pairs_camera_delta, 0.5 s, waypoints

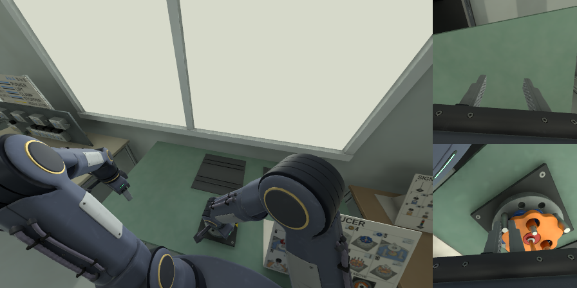R 20 367 624, 11 68 73, -72 -45 53, 11. L -405 221 634, 0 76 65, -87 -32 37, 60. Base. Camera 762, 0 -76 -65

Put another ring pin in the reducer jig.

R: position x=+0 y=+1 z=+1 rotation rx=+0.0 ry=+0.1 rz=+0.0 grip=+15 | L: position x=+0 y=+0 z=+0 | base forward=+0 left=+0 turn_left=+0.0
